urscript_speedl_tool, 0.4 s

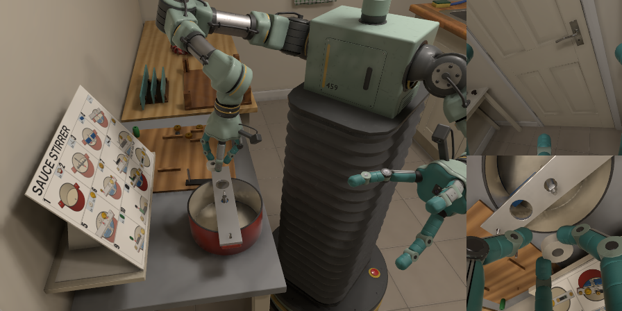R -57 566 697, -18 98 -1, -87 -16 -46, 31, tips 0 -22 147, 21 11 147, -22 12 147. L 228 394 344, -88 7 -47, -47 -7 88, 142, tips 0 82 147, 71 -41 147, -71 -41 147. Base. Camera 788, -2 62 79, 100 3 0

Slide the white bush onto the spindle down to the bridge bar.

speedl(in_tool([0.055, -0.030, 0.062, 0.01, 0.03, -0.06]), a=5) # right
rq_move(227) # right
set_thumb([0.000, 0.000, 0.000]) # right
set_index([-0.003, 0.002, -0.003]) # right
set_middle([0.003, -0.002, -0.003]) # right
speedl(in_tool([0.000, -0.002, 0.000, 0.00, 0.00, 0.00]), a=5) # left
rq_move(0) # left
set_thumb([0.000, 0.000, 0.000]) # left
set_index([0.000, 0.000, 0.000]) # left
set_middle([0.000, 0.000, 0.000]) # left
set_base([0.000, 0.000, 0.000])
